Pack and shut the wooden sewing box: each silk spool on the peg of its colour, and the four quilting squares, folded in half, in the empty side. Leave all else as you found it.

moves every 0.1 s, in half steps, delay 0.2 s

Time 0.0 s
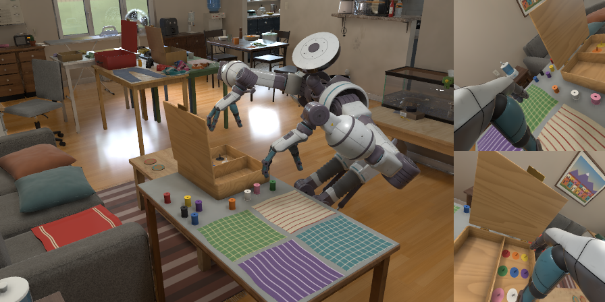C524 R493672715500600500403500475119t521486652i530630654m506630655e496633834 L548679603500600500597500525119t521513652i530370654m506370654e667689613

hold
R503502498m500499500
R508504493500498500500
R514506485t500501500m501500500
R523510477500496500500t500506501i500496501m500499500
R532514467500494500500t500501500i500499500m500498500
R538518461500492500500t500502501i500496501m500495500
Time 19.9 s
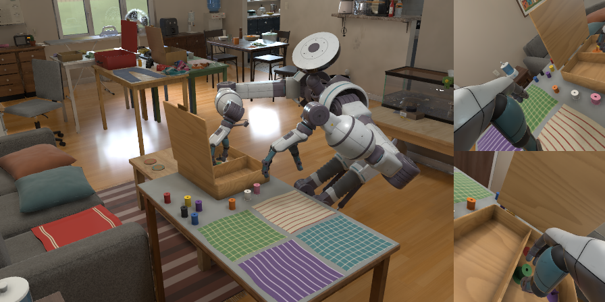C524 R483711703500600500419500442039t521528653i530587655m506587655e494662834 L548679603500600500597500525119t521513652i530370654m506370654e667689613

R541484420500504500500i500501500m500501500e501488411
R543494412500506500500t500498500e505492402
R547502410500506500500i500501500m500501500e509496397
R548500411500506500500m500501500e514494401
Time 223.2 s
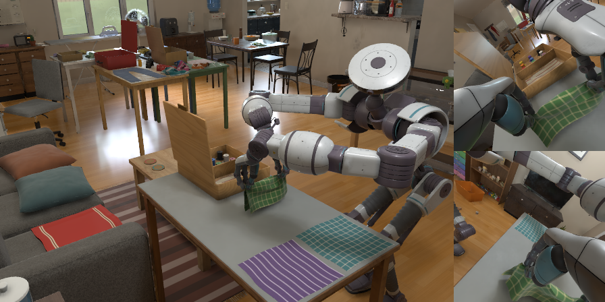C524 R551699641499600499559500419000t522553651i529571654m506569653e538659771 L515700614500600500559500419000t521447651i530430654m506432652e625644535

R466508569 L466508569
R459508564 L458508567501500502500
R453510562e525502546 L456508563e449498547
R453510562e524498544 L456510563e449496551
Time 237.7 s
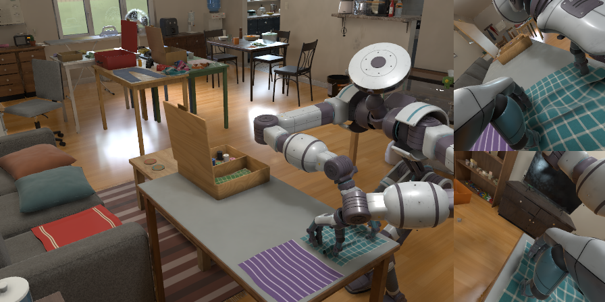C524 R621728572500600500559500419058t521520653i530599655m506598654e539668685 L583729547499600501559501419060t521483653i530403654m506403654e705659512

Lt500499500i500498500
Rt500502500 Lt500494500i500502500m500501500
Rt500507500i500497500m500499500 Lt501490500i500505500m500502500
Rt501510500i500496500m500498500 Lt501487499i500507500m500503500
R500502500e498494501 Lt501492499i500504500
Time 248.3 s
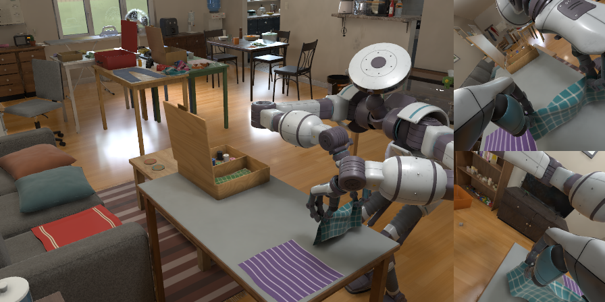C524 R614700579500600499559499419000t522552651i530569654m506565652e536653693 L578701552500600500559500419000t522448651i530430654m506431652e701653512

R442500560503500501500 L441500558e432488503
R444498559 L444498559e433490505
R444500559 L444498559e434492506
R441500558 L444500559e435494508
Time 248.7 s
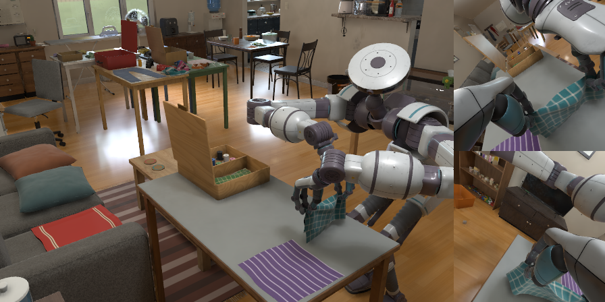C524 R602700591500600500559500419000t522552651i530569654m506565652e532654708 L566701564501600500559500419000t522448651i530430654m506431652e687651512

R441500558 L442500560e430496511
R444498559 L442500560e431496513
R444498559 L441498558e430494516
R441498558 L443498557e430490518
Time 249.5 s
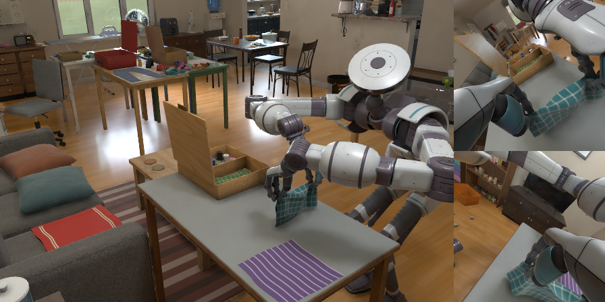C524 R577699616500600500559500419000t522552651i530569654m506565652e532657743 L541700589501600500559500419000t522448651i530430654m506431652e655647519

R443500557 L443500557e437490528
R449500551 L449498551
R458498546 L456498544
R470498532 L470498532
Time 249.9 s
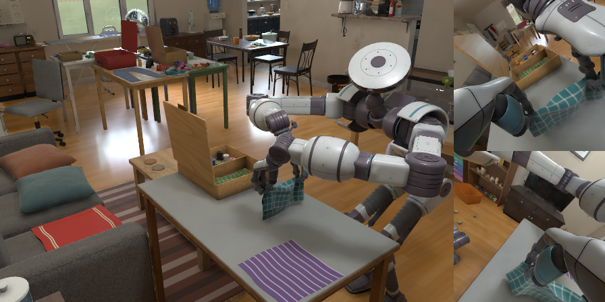C524 R566699627500600500559500419000t522552651i530569654m506565652e534660757 L530700600501600500559499419000t522448651i530430654m506431652e641646525

R481500518e504494523 L481500518
R491500508 L491500508
L498500501501500502500
hold
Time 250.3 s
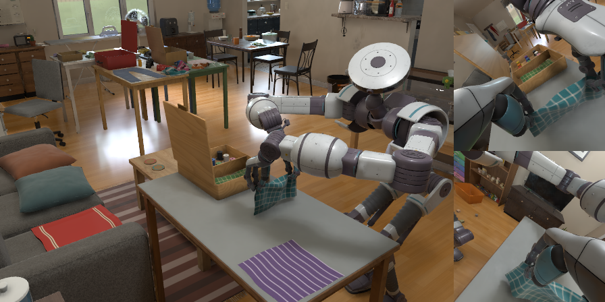C524 R562699632500600500559500419000t522552651i530569654m506565652e535661761 L525700605501600500559499419000t522448651i530430654m506431652e636646528

R502500499
hold
hold
hold
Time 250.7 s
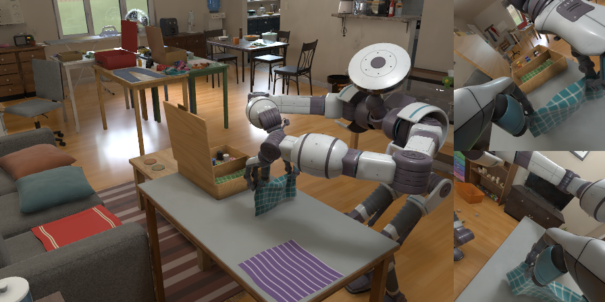C524 R562699632500600500559500419000t522552651i530569654m506565652e535660762 L525700605500600500559500419000t522448651i530430654m506431652e636647527

hold
hold
hold
hold
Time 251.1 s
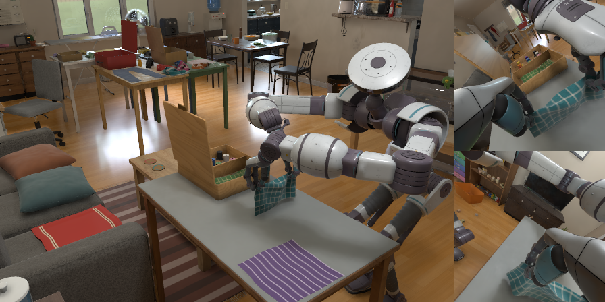C524 R562699632500600500559500419000t522552651i530569654m506565652e535660762 L525700605500600500559500419000t522448651i530430654m506431652e636647527

hold
R497500506 L495500508
R490502515 L490502515e485494509
R478504529 L478504529e471492517
R469506542 L469504542e461490525
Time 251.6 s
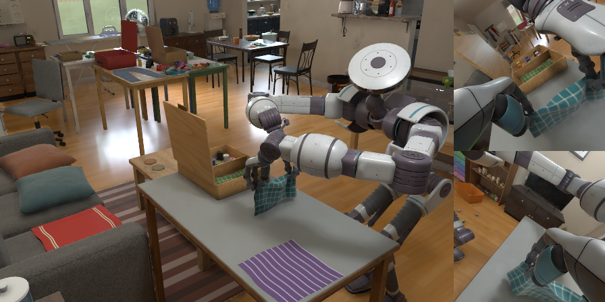C524 R561699633500600500559500419000t522552651i530569654m506565652e536660762 L525700606500600500559500419000t522448651i530430654m506431652e635647528

R462506553 L461504556
R457504560 L458504562
R454508564 L456510563
R453506562e524502556 L453508562e445494544
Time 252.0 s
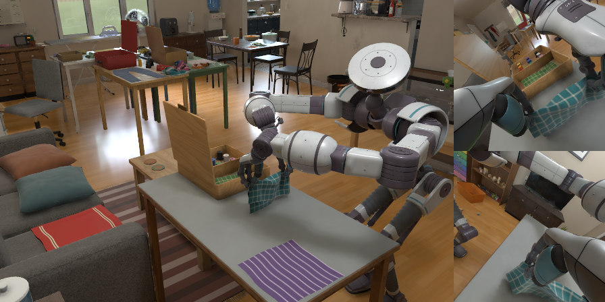C524 R555700641500600500559500419000t522552651i530569654m506565652e538661770 L518701615500600500559500419000t522448651i530430654m506431652e628645532

R453508562e524498553 L453506562
R453506562e525500550 L456506563
R456506563e525504546 L456506563
R455506561e526502548 L455506561
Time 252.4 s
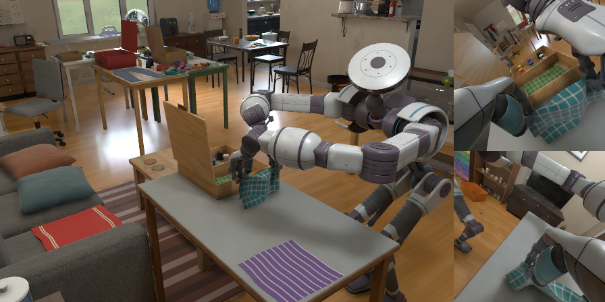C524 R545701654500600500559500419000t522552651i530569654m506565652e543662781 L509702627501600500559500419000t522448651i530430654m506431652e616645541

R457510560e523502540 L457508558
R460508554e522500538 L461506556
R464508549 L463506552
R466506548 L466508548
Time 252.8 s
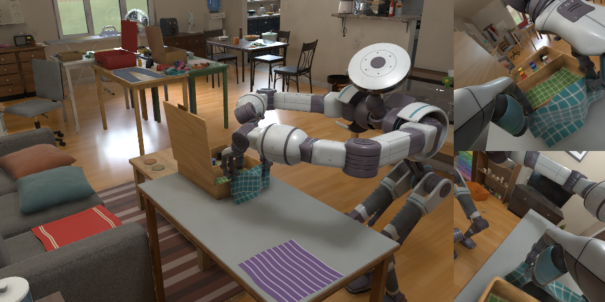C524 R536703667500600500559500419000t522552651i530569654m506565652e548663790 L500704640501600500559500419000t522448651i530430654m506431652e606645551

R466506545 L467508547
R465508546 L467508547
R469514542 L470512543e470502543
R474520539 L473518537
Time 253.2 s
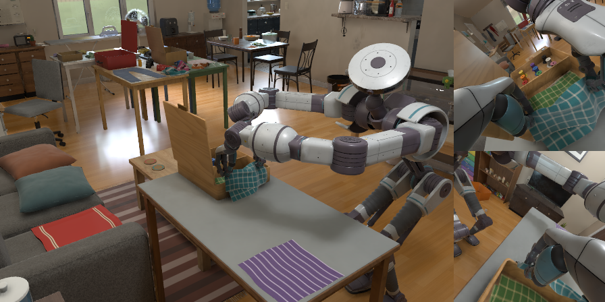C524 R528704677500600500559500419000t522552651i530569654m506565652e553664797 L492705651501600500559500419000t522448651i530430654m506431652e596647563

R479524531 L478524529
R484528524 L482530525
R485530518 L483530519
R483530519 L486530520
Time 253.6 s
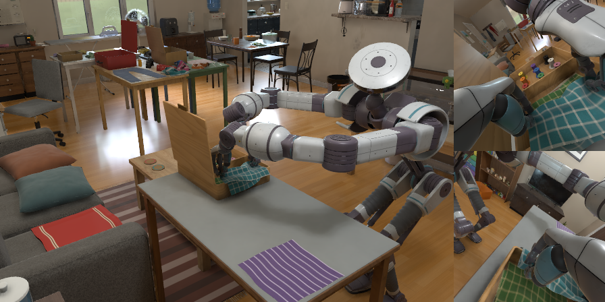C524 R524708684500600500559500419000t522552651i530569654m506565652e555664800 L488709657501600500559500419000t522448651i530430654m506431652e592648569

R484528521 L486528520
R485528523 L486528520
R486524520 L486524520
R488518519e505496509 L487518517e489504521
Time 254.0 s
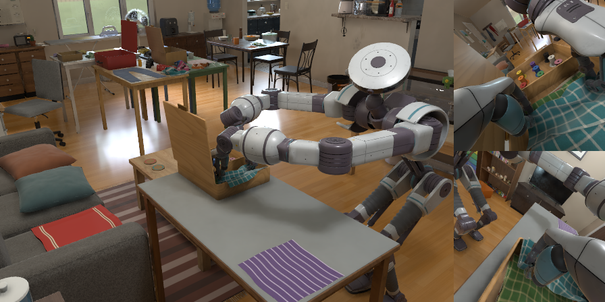C524 R521714688500600500559500419000t522552651i530569654m506565652e557666802 L485715661500600500559500419000t522448651i530430654m506431652e590652573

R487512517 L489512516
R487508517 L489508516
R489508516 L490508518
R490508515 L489508513
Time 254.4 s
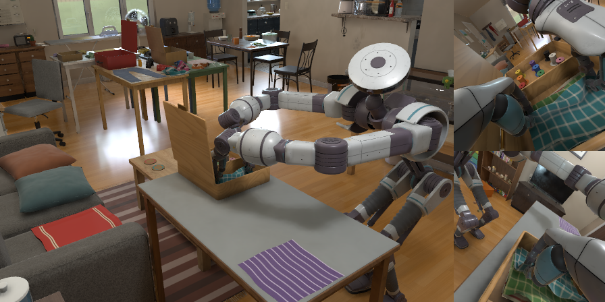C524 R518718692500600500559500419000t522552651i530569654m506565652e558667804 L482719665500600500559500419000t522448651i530430654m506431652e587655578

R493506511 L493506509
R495502508 L496504505
hold
hold
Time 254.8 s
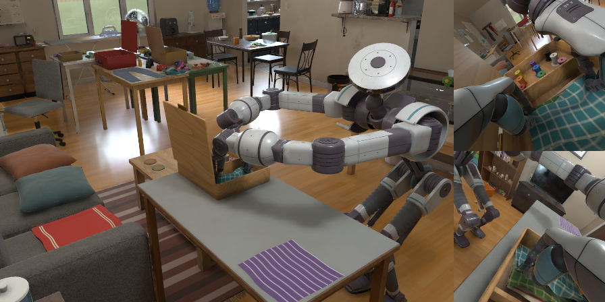C524 R516719694500600500559500419000t522552651i530569654m506565652e559667805 L480720667500600500559500419000t522448651i530430654m506431652e586656581

hold
L500500500
hold
Rt501512496i500489496 L500498500t501491497i500509497m500501500
Rt501505499i500494498m500502501 Lt501492497i500508497
R500498500t500495501i500502500m500507502 L500498500t501494498i500507498
R500496500t499491501i499504500m500508502 L500498500t499500500i499503499m500499501
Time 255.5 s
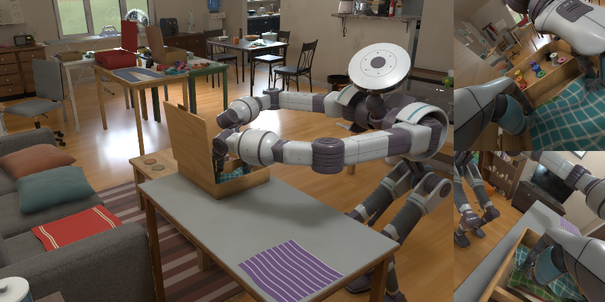C524 R516719694500600500559500419000t522552652i530569654m506565652e559667805 L480720667500600500559500419000t522448651i530430654m506431653e585656581

Rt500491501 L500496500t499509502i499496501m500495502
R500496500t500491501i500505500m500505500 Lt499511503i500494501m500493502
Rt500496500i500503500m500503500 L500496500t500511502m500495501
R500496500t500495500i500505500m500505500 Lt500508501i500494500m500495500
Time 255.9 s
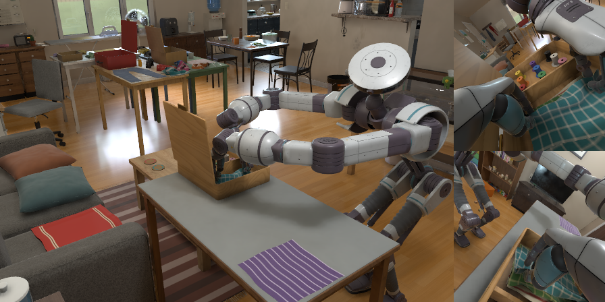C524 R516718694500600500559500419009t521543653i529573654m506573654e559667805 L480719667500600500559500419003t521452652i529429654m506428654e585655581

Rt500498500i500503500m500503500 L500496500t500503500i500498500m500499500
R500496500t500495500i500505500m500505500 L500496500t500504500i500496500m500496500
R498492501t500497500i500503500m500503500 L499492503t500501500i500499500m500498500
R498486504t500494500i500505500m500506500 L498486504t500505500i500496500m500495500
